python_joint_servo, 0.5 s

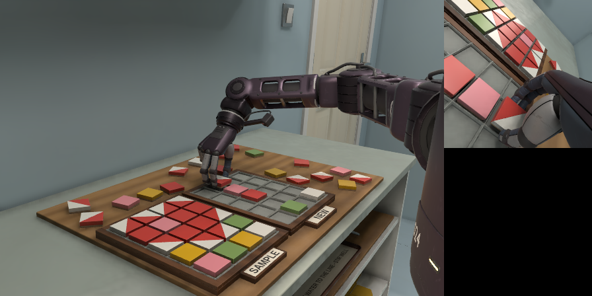R joints 89 82 -98 71 130 -75 -84, 420 -452 43, 0 0 -100, 43 90 0, 36, tips 12 13 105, 20 62 106, 5 62 105, -8 36 47, -18 35 43. Torso joints 571. Base. Camera 260 401 360, 17 -95 -27, -98 -19 4
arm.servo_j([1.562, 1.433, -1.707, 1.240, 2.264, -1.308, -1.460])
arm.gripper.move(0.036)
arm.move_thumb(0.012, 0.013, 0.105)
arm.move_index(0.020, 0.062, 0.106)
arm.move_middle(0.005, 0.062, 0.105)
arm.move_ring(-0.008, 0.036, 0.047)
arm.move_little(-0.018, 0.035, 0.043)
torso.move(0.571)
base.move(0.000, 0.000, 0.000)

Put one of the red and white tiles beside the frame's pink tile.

arm.servo_j([1.547, 1.432, -1.711, 1.239, 2.272, -1.293, -1.471])
arm.gripper.move(0.053)
arm.move_thumb(0.012, 0.007, 0.105)
arm.move_index(0.021, 0.072, 0.106)
arm.move_middle(0.006, 0.071, 0.106)
arm.move_ring(-0.008, 0.034, 0.050)
arm.move_little(-0.018, 0.034, 0.045)
